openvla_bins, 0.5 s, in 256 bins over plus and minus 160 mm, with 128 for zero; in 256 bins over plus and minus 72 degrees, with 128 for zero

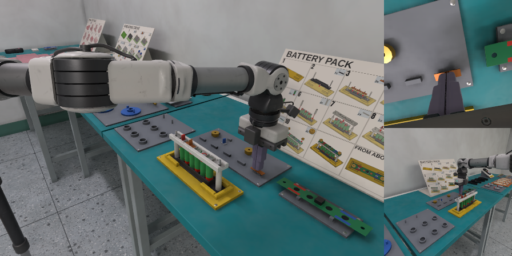R 168 92 657, 1 89 45, 59 36 -72, 0. Base. Camera 409, -1 -89 -45

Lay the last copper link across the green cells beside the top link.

84 93 106 128 128 128 0 128 128 128
